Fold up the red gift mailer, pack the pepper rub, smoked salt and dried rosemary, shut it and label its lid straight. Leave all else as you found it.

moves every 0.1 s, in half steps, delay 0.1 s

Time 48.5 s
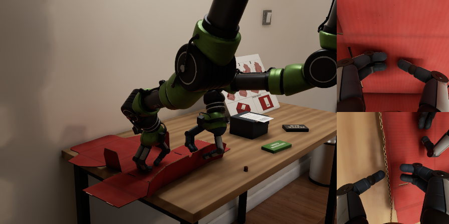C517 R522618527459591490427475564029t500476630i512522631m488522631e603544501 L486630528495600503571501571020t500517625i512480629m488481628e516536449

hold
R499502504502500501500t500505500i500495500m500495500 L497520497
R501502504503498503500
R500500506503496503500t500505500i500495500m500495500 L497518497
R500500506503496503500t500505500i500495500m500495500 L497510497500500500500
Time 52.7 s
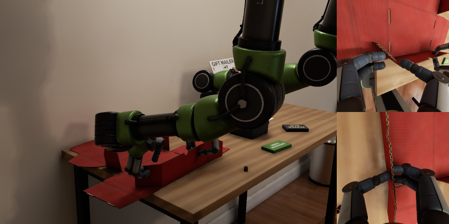C517 R520619529460591489426475563000t500488626i512503629m488501628e601543503 L485613495518586548563453561028t500523630i512478630m488478631e535545417

L527498580
L545498571
Rt500513492i500486490 L560498559
L575498541
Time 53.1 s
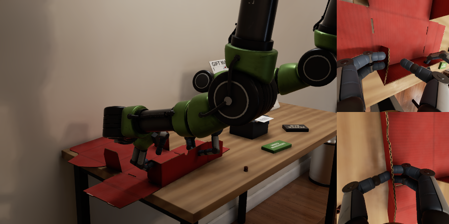C517 R520619529460591489426475563000t500488626i512503629m488501628e601543503 L489613508517586548564453561029t500523630i512478630m488477631e531544420

L579500522
L561500509
L529500502
L487498500m500502499
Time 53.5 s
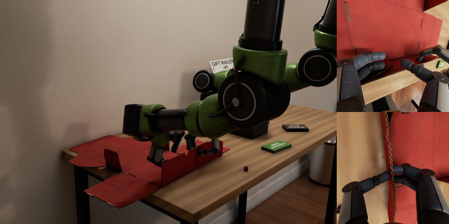C517 R521619529460591489426475563000t500488626i512502629m488501628e601543503 L500613512517586548564453561029t500523630i512478630m488477631e536545417

L456500497
L439500487
L435500473
L441498456
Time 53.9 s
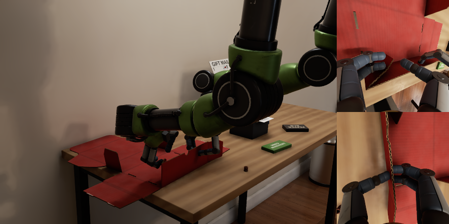C517 R520619529460591489426475563000t500488626i512503629m488501628e601543503 L493613511517586549564453561028t500523630i512478630m488479630e533544419

L452498449
L470498460m500499500
hold
hold
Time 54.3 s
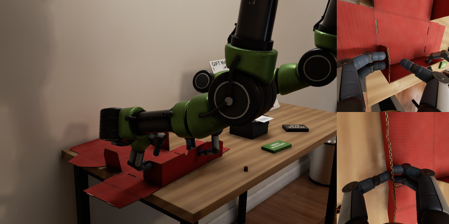C517 R520619529460591489426475563000t500488626i512503629m488501628e601543503 L486613504517586549564453561028t500523630i512478630m488478630e531544420

Rt500513493i500485489
hold
hold
hold
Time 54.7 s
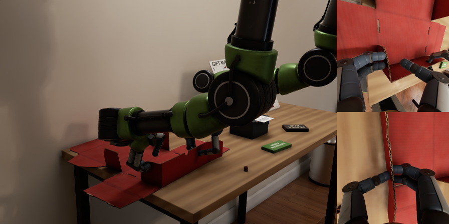C517 R520619529460591489426475563000t500488626i512502629m488501628e601543503 L485613504517586549564453561028t500523630i512478630m488478630e531544420

L471480462495498502500t500504500i500496500m500496500
L442466424490498505500t500510500i500490500m500490500
L420472389485496507500
L420494372483496507500
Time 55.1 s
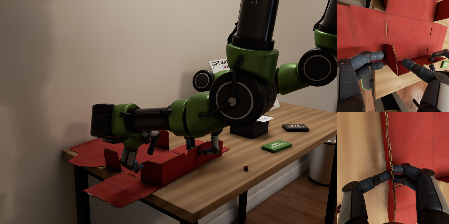C517 R520619529460591489426475563000t500488626i512502629m488501628e601543503 L480610497515587546564456563040t500529630i512472631m488472630e532544419

L425522370483496505500
L433544377485496499500
L450568408490500486500
L467586444497502471500
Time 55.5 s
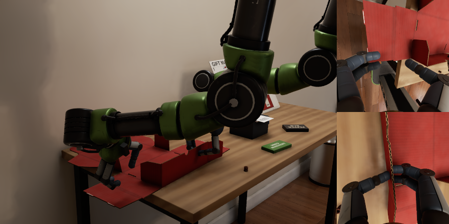C517 R520619529460591489426475563000t500488626i512502629m488501628e601543503 L467614476513591539563462568048t500533630i512468631m488468630e529544418

L484590473501502473500
L493582489500502481500
L499560496
hold
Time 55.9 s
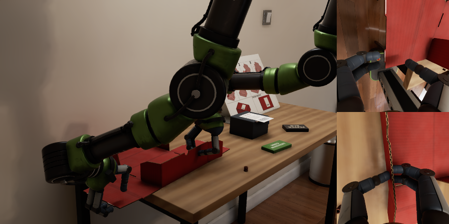C517 R520619529460591489426475563000t500488626i512502629m488501628e601543503 L464628471526588540558453567048t500533630i512468631m488468630e512541421

hold
hold
hold
Rt500513494i500485488
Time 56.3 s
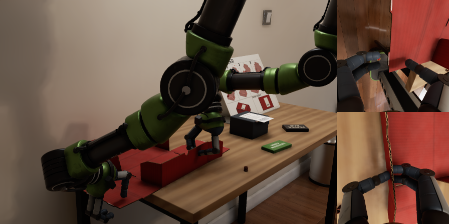C517 R520619529460591489426475563000t500488626i512502629m488501629e601543503 L464631471526588539558453567048t500533630i512468631m488468630e508540422

hold
hold
L502500501
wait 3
L512498515t500495500i500505500m500505500
L522498529
L529490538494500504500t500495500i500505500m500505500
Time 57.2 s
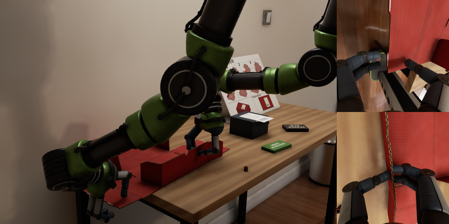C517 R520619529460591489426475563000t500488626i512502628m488501629e601543503 L465631472526588539558453567044t500531630i512470631m488470630e508540422

L530480536488500511500t500495500i500505500m500505500
L522468522480498521500t500495500i500505500m500505500
L511466510473498529500t500495500i500505500m500505500
L504472501467496535500t500495500i500505500m500505500
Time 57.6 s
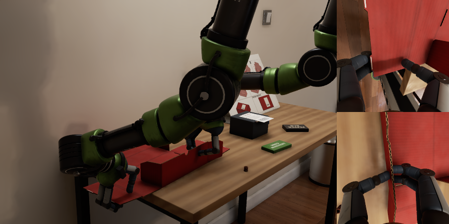C517 R520619529460591489426475563000t500488626i512502629m488501629e601543503 L469628477520593532561463570032t500525630i512475631m488476630e517542422

L502480501463496540500t500495500i500505500m500505500
L502484501460494541500t500495500i500505500m500505500
L501482503463494540500t500495500i500506500m500505500
L503480503465494539500t500495500i500506499m500505500
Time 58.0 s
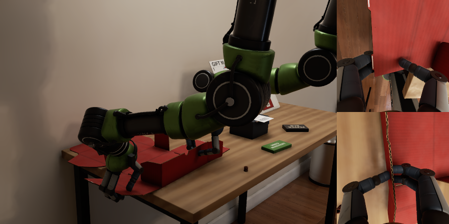C517 R521619529460591489426475563000t500488626i512502629m488501629e601543503 L468625477498599511564493577023t500520630i512479632m488481631e530544419

Ri500484487 L504478506468496536500t500494500i500507499m500505500
L504476506474496531500t500494499i500507498m500506499
L504478508477496528500t500493499i500508498m500506499
L506480508483496524500t500495499i500505498m500504499
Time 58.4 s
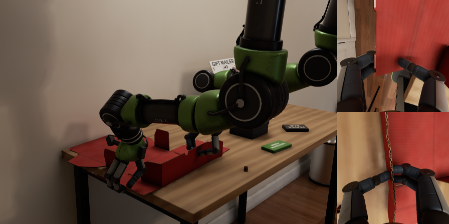C517 R521619529460591489426475563000t500488626i512502628m488501629e601543503 L469622478479598493561518577018t500519631i512483633m488484632e536545417

L509480512486496521500t500491494i500508495m500506496
L512482513490498518500t500484489i500513492m500511493
L514482515493498514500t500480485i500517489m500516490
L516488516496500511500t500485490
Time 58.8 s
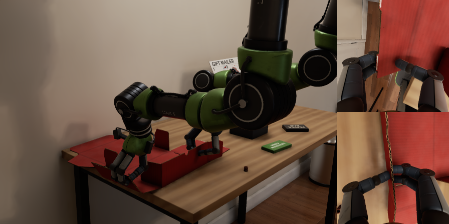C517 R520619529460591489426475563000t500488626i512502628m488501629e601543503 L470618479468594485556531577006t500511626i512487631m488488630e538545415

L516492516499500508500t500489495i500515491m500513493
L516496516500500506500t500491497m500513493
L517498519499500508500t500490496i500513493m500512494
L520500522495498509500t500489495m500512494
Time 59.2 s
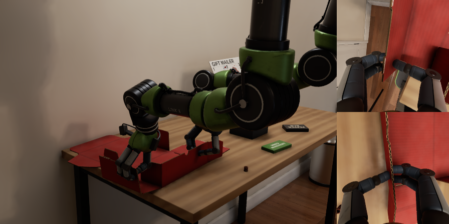C517 R520619529460591489426475563000t500488626i512502628m488501629e601543503 L472617482464592485554534577000t500508625i512492629m488492628e539545414

L524502528493498508500
L529502533488498509500t500488494i500511494m500512494
L532502535488498509500
L534492537487496508500t500488493i500511494m500514493
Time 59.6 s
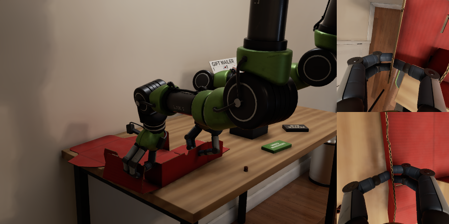C517 R521619529460591489426475563000t500488626i512502628m488501629e601543503 L475617486460589480552540575000t500507627i512493629m488492629e538545415

L536478542486496510500t500487491i500512492m500515491
L538466547488496511500
L542460551490496511500
L544462556490496509500t500485488m500518488
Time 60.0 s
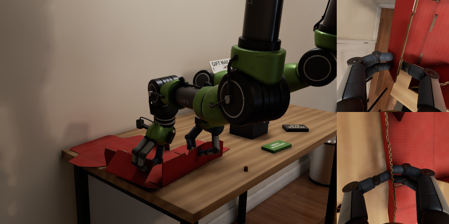C517 R521619530460591489426475563000t500488626i512502628m488501629e601543503 L480614492455585471548550572001t500509629i512492630m488489631e536545418

L544468556493496508500
L536482542
L521492524t500483486i500512493m500519490
hold
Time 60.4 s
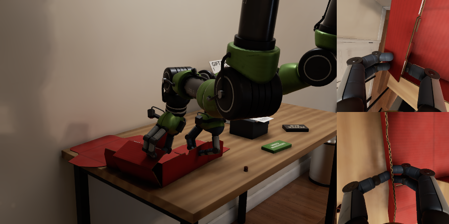C517 R521619530460591489426475563000t500488626i512502628m488501629e601543503 L487608499451581467545556570003t500510630i512492629m488488629e534544424

L503504503
hold
hold
L498506499503498497500t500490493i500506497m500510496
L497506497t500499500i500501500m500501500
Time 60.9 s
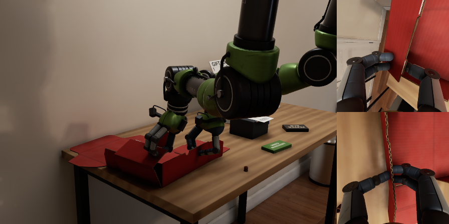C517 R521619530460591489426475563000t500488626i512502628m488501629e601543503 L487608500451581466545556570003t500510630i512492629m488488629e534544425

L496506494506498496500t500502500i500499500m500499500
L494506494t500503499i500498500m500498500
L493504491506500496500t500504499i500496500m500497500
L494502492506500496500t500509499i500491500m500492500
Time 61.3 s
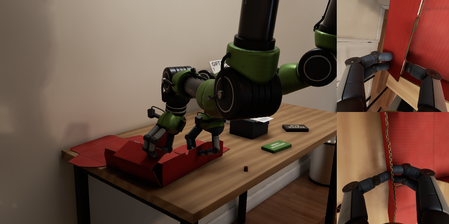C517 R521619530460591489426475563000t500488626i512502628m488501629e601543503 L486609499453582468545554571008t500513630i512490630m488485630e534544424

L494500492t500510500i500487501m500488501
Rt500512494i500484486m500490494 L494498492506502496500i500487500m500488500
L490492486514504490500i500490500m500491500
L485482478524506481500m500495500
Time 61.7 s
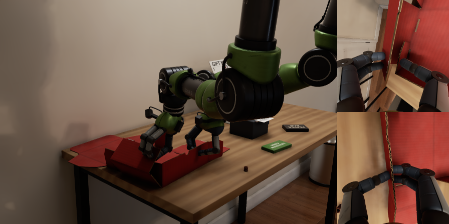C517 R521619530460591489426475563000t500488626i512502628m488501629e601543503 L485609498455584471547550572031t500523630i512476630m488473630e534544423

L481474474530506475500t500500499
L478468471533508473500i500501500m500503500
L471458467535508472500i500502500m500505500
L463446460537508473500i500504500m500507500
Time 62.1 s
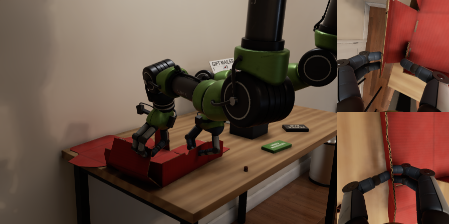C517 R521619530460591489426475563000t500488626i512502628m488501629e601543503 L482605495467593487556531577034t500523629i512473630m488471630e537545416

L456438455538510471500i500504500
L461438459535512474500i500504500
L493450489525520488500m500502500
L531466521515532505500
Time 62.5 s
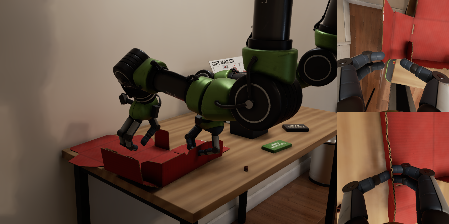C517 R521619530460591489426475563000t500488626i512502628m488501629e601543503 L476596488482598509563505577029t500523629i512477630m488477630e540545413

L558488546504554518500
L567504555495574526500
L567516555490588528500
L565522550488592528500
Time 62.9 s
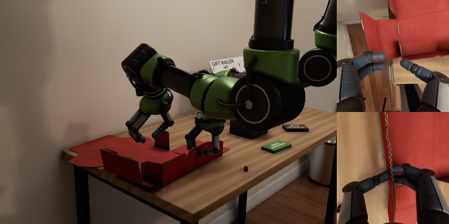C517 R521619530460591489426475563000t500488626i512502628m488501629e601543503 L485593496477596518584510554028t500523629i512478630m488478630e541544412

L558526541494594528500
L549528530504596525500
L544532520509596522500
L540536514512596519500
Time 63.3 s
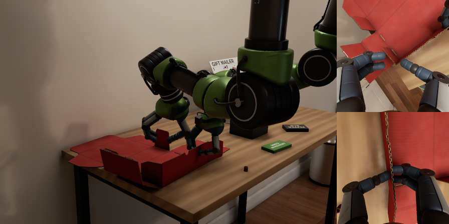C517 R521619530460591489426475563000t500488626i512502628m488501629e601543503 L494598503474592529596526503028t500523629i512478630m488478630e538545414

L538540513512596519500
L534544512513594517500
L528554510507576509500
L523564508499556497500
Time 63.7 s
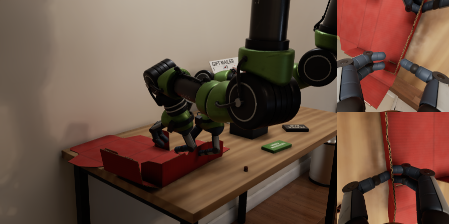C517 R521619530460591489426475563000t500488626i512502628m488501629e601543503 L500605506485587547581538456028t500523629i512478630m488478630e539545413

L515572505490532486500
L508570503484514479500
L503550499487504483500
L501526498
